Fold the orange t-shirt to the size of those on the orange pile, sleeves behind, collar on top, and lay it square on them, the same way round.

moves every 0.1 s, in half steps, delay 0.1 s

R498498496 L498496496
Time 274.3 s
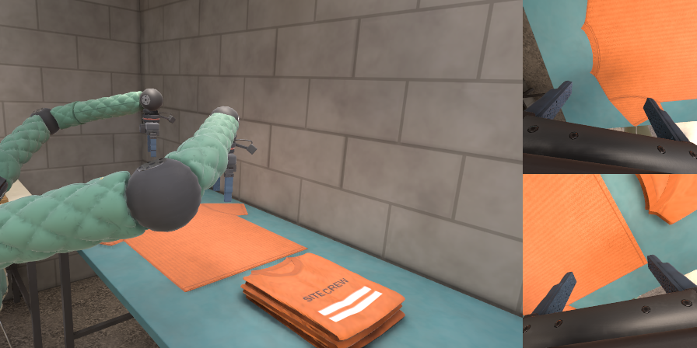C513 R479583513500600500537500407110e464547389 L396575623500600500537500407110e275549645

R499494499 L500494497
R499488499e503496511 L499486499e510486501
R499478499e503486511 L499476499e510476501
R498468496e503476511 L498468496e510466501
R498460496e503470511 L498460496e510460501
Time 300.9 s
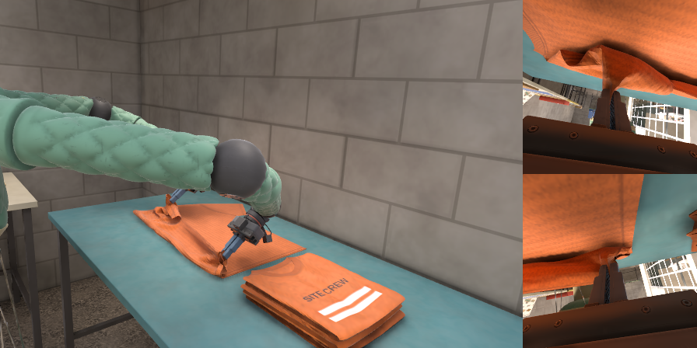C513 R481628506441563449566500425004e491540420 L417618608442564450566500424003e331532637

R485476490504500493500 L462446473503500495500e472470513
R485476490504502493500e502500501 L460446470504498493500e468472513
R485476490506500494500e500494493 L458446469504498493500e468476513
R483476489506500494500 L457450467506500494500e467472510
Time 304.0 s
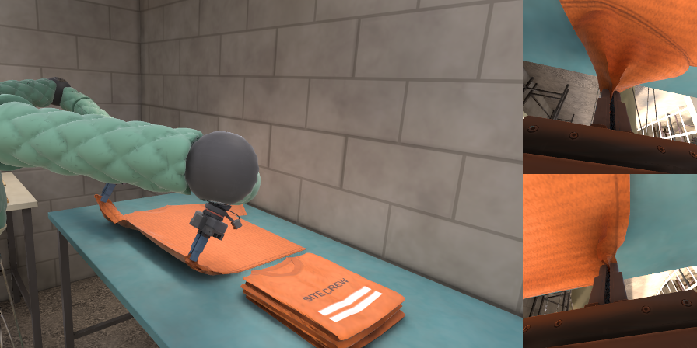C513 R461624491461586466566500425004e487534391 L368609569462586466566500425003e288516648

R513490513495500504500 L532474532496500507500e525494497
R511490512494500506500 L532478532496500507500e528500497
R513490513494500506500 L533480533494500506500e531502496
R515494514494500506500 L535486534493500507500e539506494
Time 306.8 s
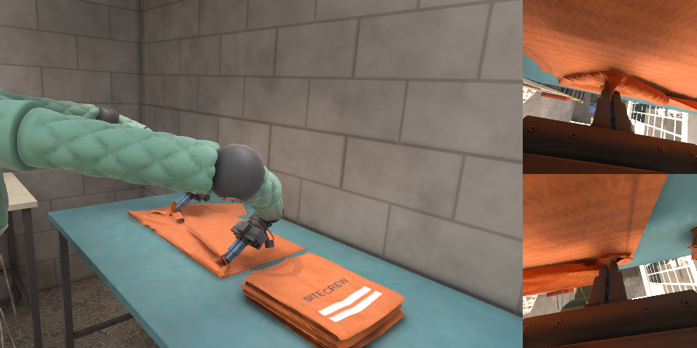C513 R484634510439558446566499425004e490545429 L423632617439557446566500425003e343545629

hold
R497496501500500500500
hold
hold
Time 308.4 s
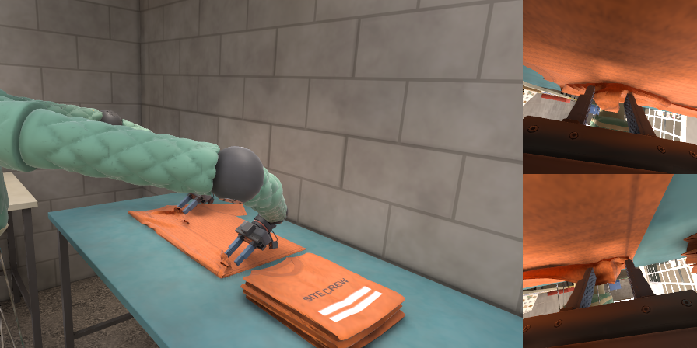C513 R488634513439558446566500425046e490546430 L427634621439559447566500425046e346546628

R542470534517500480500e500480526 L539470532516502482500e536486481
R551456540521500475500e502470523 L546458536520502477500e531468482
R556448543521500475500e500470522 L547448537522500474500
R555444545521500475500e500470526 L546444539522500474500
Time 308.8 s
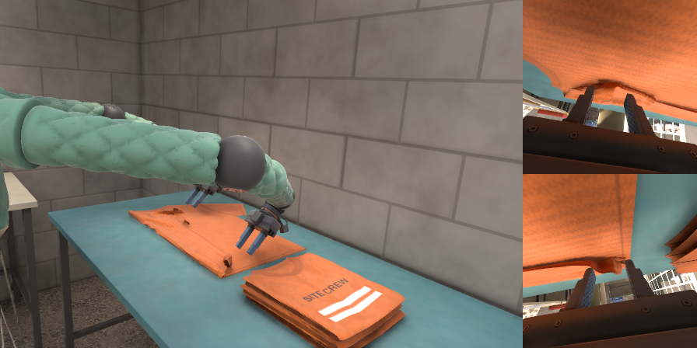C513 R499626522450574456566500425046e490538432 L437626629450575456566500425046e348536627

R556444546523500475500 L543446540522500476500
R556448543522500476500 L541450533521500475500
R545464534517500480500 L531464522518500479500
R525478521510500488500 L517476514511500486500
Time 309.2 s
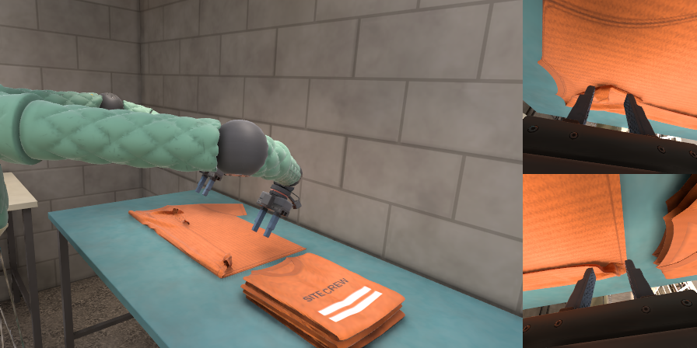C513 R511616530463587468566501425046e491531432 L446616636464588469566500425046e346527629

R506488509504500493500
hold
hold
hold
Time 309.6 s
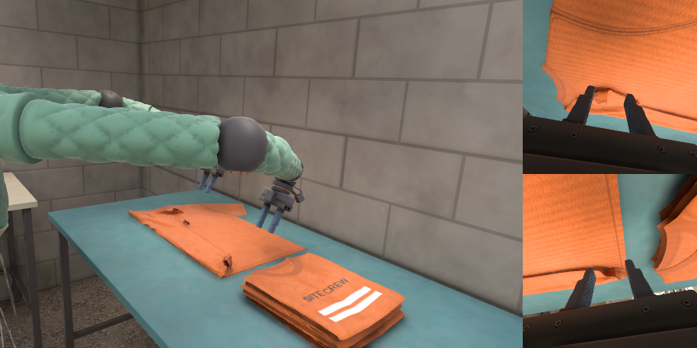C513 R512615531466589470566500425046e491531431 L447615637466589470566500425046e346526629

hold
R496496500 L494496501
R494496498
hold
L496498500
R497496501
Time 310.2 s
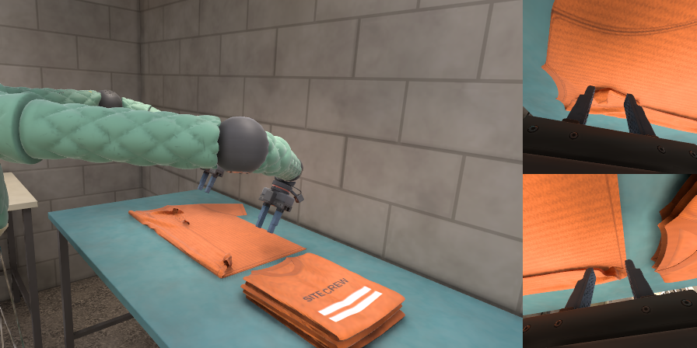C513 R512615531466589470566500425046e491530431 L447615637466589470566500425046e346526629

hold
R484496492502500497500 L485498490504500498500
R463498476508500491500 L462498473508498491500e472492518
R444498462511500486503 L442496460513498487503e443476530
R435496456514502483500e500494433 L434496455515500484500e435478532
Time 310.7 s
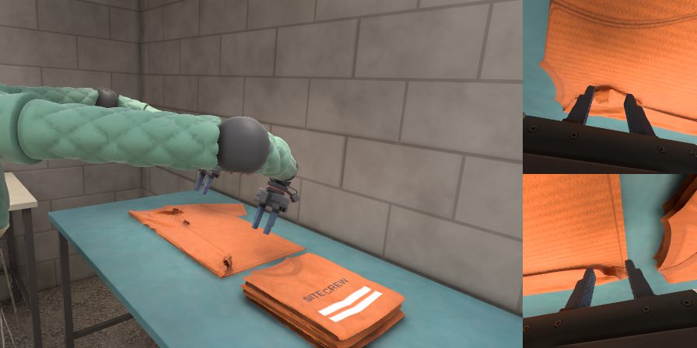C513 R506616527471592474566500425049e491529421 L441616632471592475566501425049e336521634

R431500456517502480503e500496433 L433502450516500479503e430482531
R432506458519500479500e496498433 L433506450517500478500e431480527
R429516459519500479504 L431512451519500479504
R432518461520500480500 L434520451519500479500
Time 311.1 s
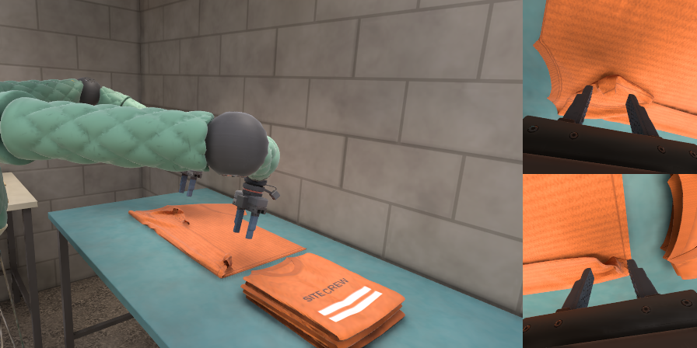C513 R491617518486598487566499425056e490527403 L426617621485598488566501425056e317514641

R437520464519500481504 L441520455517500480504
R441522469516500482500 L444522457515500481500e459498512
R455518478511500486500 L458518469511500486500e474500507
R478506490507500493500 L478508486505500492500e497504501
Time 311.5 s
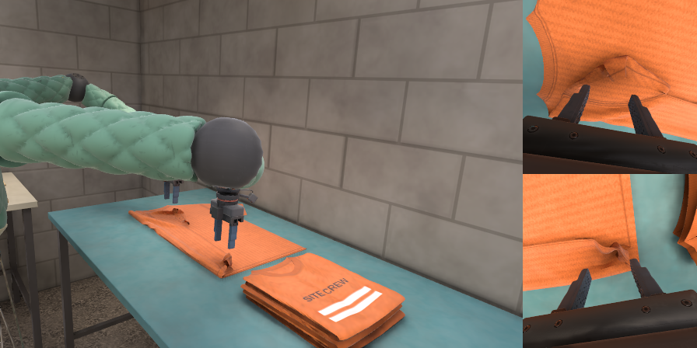C513 R481622512498600498566500425060e488529393 L416622613498600498566500425060e308512644

Le508508498
hold
hold
hold
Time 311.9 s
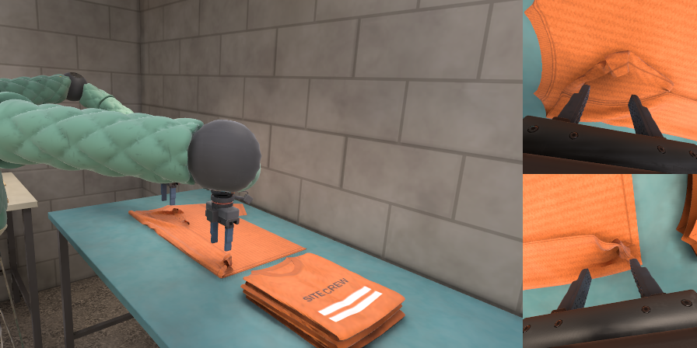C513 R479623511500600500566500425060e487530390 L415623612500600500566500425060e306511644

R486510496498500499481 L493510493500500500481
R477524495498500499465 L491526487500500500465
R477534495 L494538487
R483534496500500500484 L500538493500500500480
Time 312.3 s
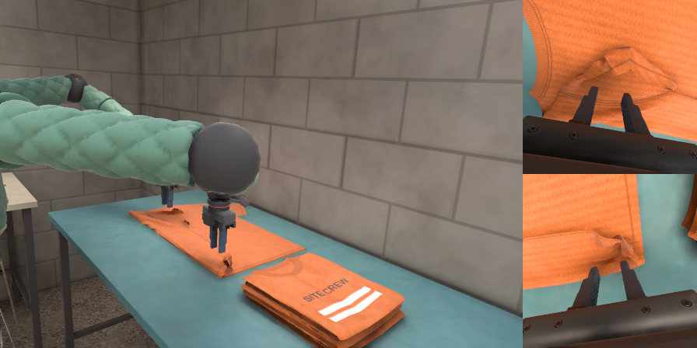C513 R476627510500600499566499425025e487532391 L414628610500600500566500425025e307514644

R491536499e504514519 L502538497
R499536502e505512522 L506536499500500500497
R509530501 L513528509
R516524501 L520522517
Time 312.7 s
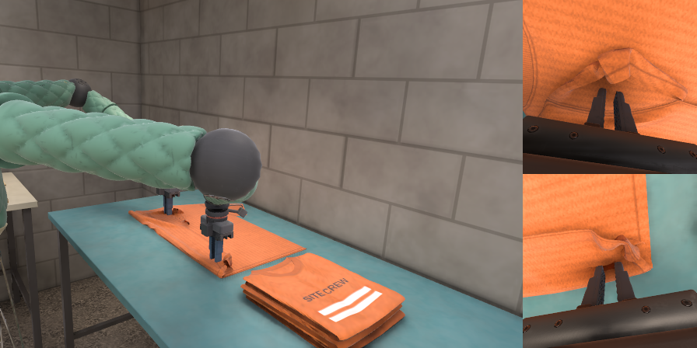C513 R476635510500600499566500425017e488534393 L416636611499600500566500425013e311518644

R526510500500498500497 L525508523
R532504499 L530502527
R533498497 L532498528e535512489
R534498498 L531498529
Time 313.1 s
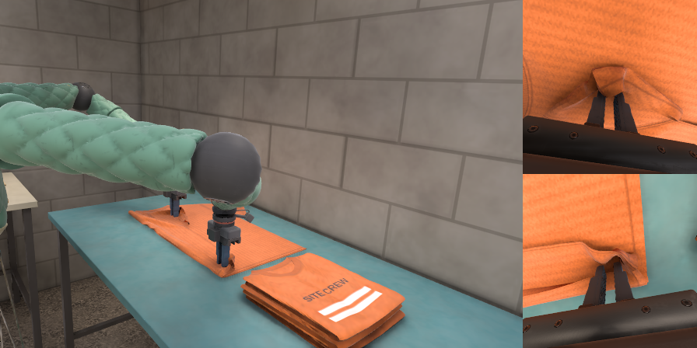C513 R483637510500600499566500425014e488535392 L423638616499600500566500425013e315520643

R536496499 L531496529
R538494500e504496517 L531496529
R537496498 L531496529
R537496498 L531496529
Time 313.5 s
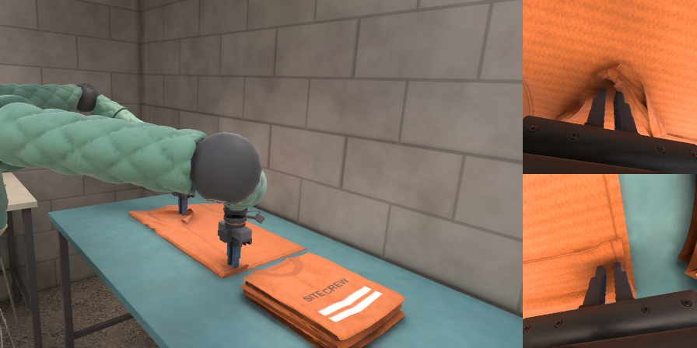C513 R492637510500600499566500425014e488534392 L430637623499600500566500425014e320522641

R537498498 L531498529
R540496497 L531496529
R539496499 L531498529e537520486
R536494499 L529496528501500498500e537518486
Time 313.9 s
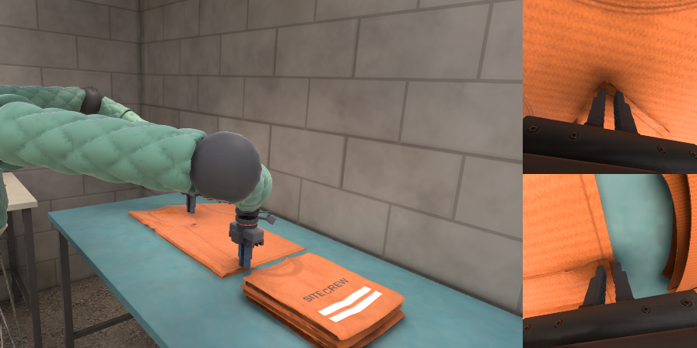C513 R500637509500600499566500425014e488534392 L437637629499600500566500425013e324524640

R531484503 L528486527502500497500e535512487
R526476507 L522476521505500496500
R520466510 L517466518507500493500
R515460510501500498507 L512460515507500493506
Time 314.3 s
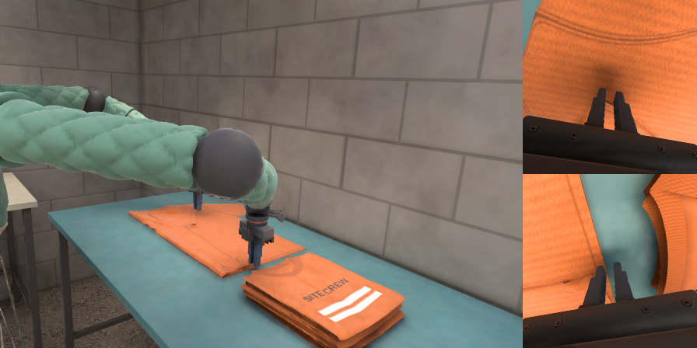C513 R507634511500600500566500425014e488533393 L443633634502600503566500425013e327522639

R510458511 L509460513505500492500
R506458513500500500517 L509460508505500492516
R501460517 L506460506508500491500e508484495
R499462516e506492528 L504462505507500493500
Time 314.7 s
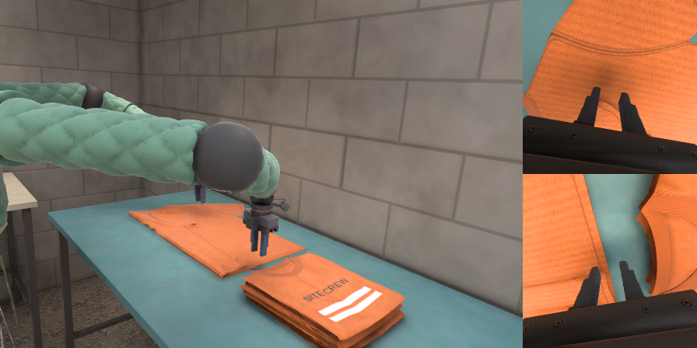C513 R509625514500600500566500425031e488530394 L445626636508599507566500425029e324518639

R498474511 L501474503505500496500
L497488501501500498500
hold
hold
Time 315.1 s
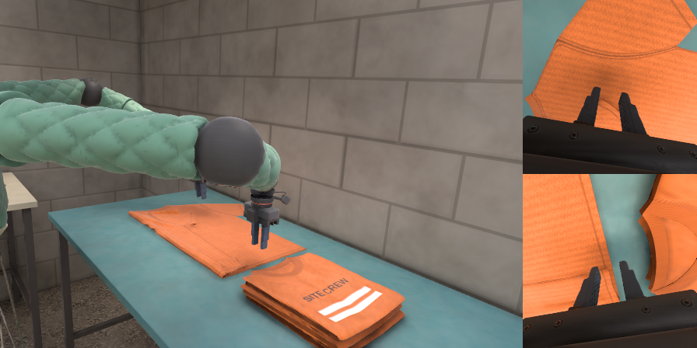C513 R509623515500600500566500425031e488529395 L446622636510599509566500425029e324515639

hold
hold
R505496510500512500500 L509498508502500497500
R513496520500522500500 L521498519503500495503
R518496528498526499500 L527498525503500495500
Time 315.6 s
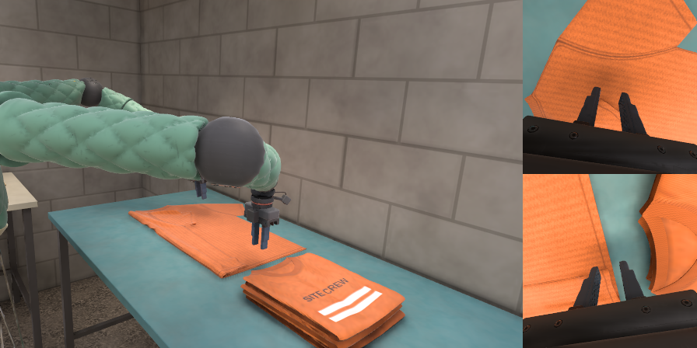C513 R510622516500600500562500422031e489529397 L447622637511599510566500425029e325516639

R518498528498526499500 L527500525505500496503
R516496527501528498500 L527498525505500496500
R516496527501530498503 L528496523503500495500
R517496525501530498500 L526496522503500495500e536518485
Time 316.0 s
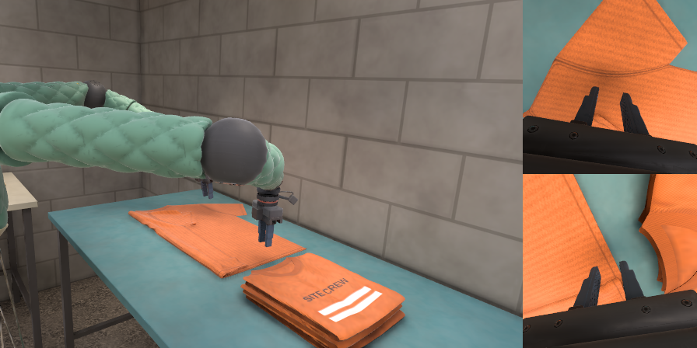C513 R514623522500600499547500412031e490530402 L453623642514598513566500425034e328518638

R518496528500530500500 L528498523503500495500
R520496527500530500500 L528500523505500496500
R522498528500532500500 L527502525506500494503
R522498528501532498500 L529502526
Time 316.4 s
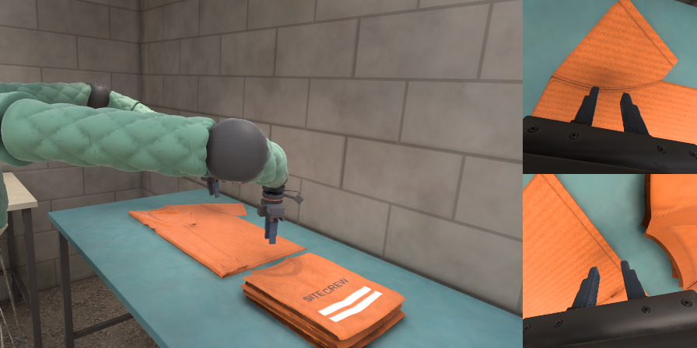C513 R519623528500600500524500403034e491531410 L460623648517597515566500425034e333520636

R522496528501532498500 L527500525503500495504
R525496528501534498500 L526500522503500495500
R525496528500536500500e503508559 L525500523503500495500e541530481
R523498527500534500500 L525502521505500496500e540528478
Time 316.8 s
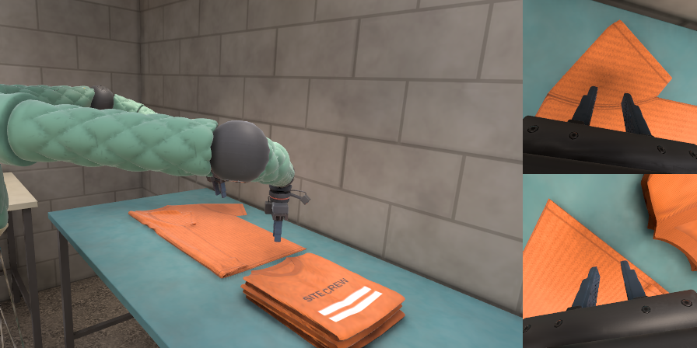C513 R524623534500600500499500400034e491531417 L467624653520596517566500425038e338523634

R524498525501534498500 L523502520505500496500e545532479
R523502524501534498500 L521504519503500495500e538534482
R521502523500534500500 L520504517503500495500e537530479
R521504523500534500500 L517504514e536532478
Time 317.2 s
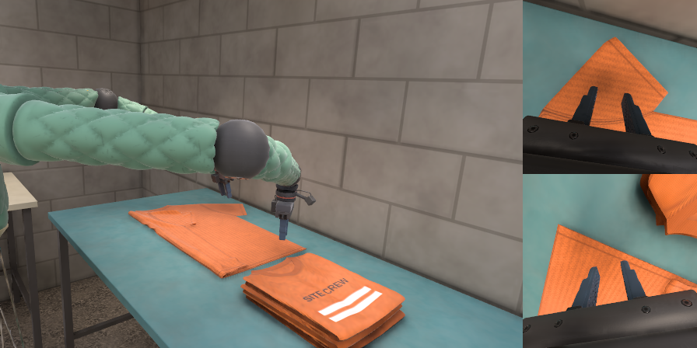C513 R530624540500600500473500404034e491532424 L473626657523595520566500425038e342525631

R520506520498532499503 L517504514502500497500
R520510520499530497500 L517508514502500497500
R519510522501530498500 L517508514504500498500
R520512520500530500500 L517510514504500498500
